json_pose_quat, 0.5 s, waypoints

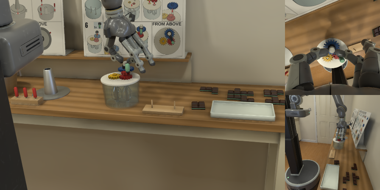R 604 -206 150, 13 -11 -98, -50 -87 3, 19, tips 0 -24 159, 30 96 175, 0 19 161, -30 96 175. Camera -629 -432 523, 92 13 -38, 12 -99 -5
{"arm": {"position": [0.604, -0.206, 0.150], "rotation": [0.039, 0.963, -0.256, 0.078], "gripper": 0.019, "thumb": [0.000, -0.024, 0.159], "index": [0.030, 0.096, 0.175], "middle": [0.000, 0.019, 0.161], "ring": [-0.030, 0.096, 0.175]}}

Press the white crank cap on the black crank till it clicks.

{"arm": {"position": [0.604, -0.206, 0.159], "gripper": 0.036, "thumb": [0.000, -0.033, 0.158], "index": [0.030, 0.124, 0.158], "middle": [0.000, 0.032, 0.161], "ring": [-0.030, 0.124, 0.157]}}
